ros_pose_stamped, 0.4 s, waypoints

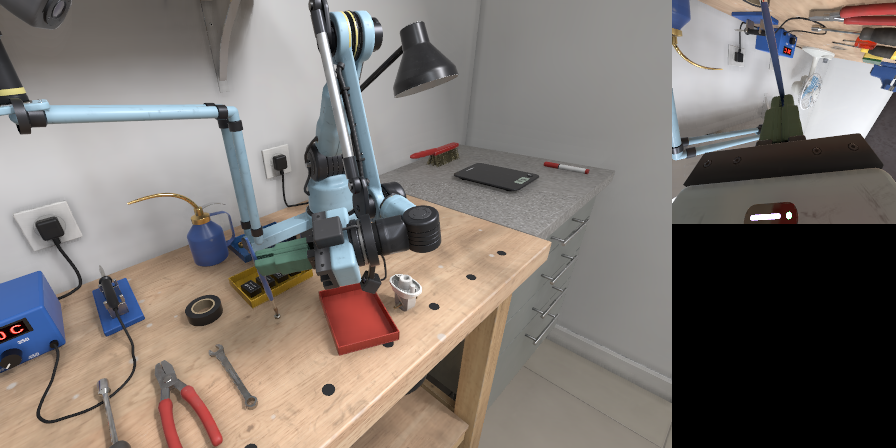R 175 -255 162, -63 -76 -17, 75 -53 -40, 4. Camera 543 -415 416, -70 54 -46, 64 77 -7
pose: {position: {x: 0.1750, y: -0.2548, z: 0.1619}, orientation: {x: 0.611, y: 0.461, z: -0.626, w: 0.149}}
gripper: {position: 0.0041}

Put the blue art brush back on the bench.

pose: {position: {x: 0.2017, y: -0.2764, z: 0.1540}, orientation: {x: 0.509, y: 0.625, z: -0.586, w: 0.081}}
gripper: {position: 0.0005}
